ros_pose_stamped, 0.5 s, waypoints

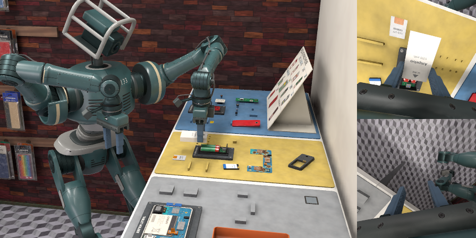R 413 -133 91, 0 0 -100, -98 -20 0, 50. L 449 195 71, -7 6 -100, -73 67 9, 53. Base. Camera 1673 -726 716, -78 52 -36, 56 83 0
right_pose: {position: {x: 0.4126, y: -0.1330, z: 0.0907}, orientation: {x: -0.773, y: 0.634, z: 0.000, w: 0.000}}
right_gripper: {position: 0.0500}
left_pose: {position: {x: 0.4492, y: 0.1945, z: 0.0707}, orientation: {x: 0.403, y: -0.914, z: -0.042, w: 0.017}}
left_gripper: {position: 0.0531}
base: {forward: 0.0000, left: 0.0000, turn_left: 0.000}

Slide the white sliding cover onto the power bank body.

right_pose: {position: {x: 0.4125, y: -0.1329, z: 0.0911}, orientation: {x: -0.773, y: 0.634, z: 0.000, w: 0.001}}
left_pose: {position: {x: 0.4534, y: 0.1922, z: 0.0476}, orientation: {x: 0.395, y: -0.918, z: -0.039, w: 0.014}}
left_gripper: {position: 0.0462}
base: {forward: 0.0001, left: 0.0001, turn_left: 0.000}
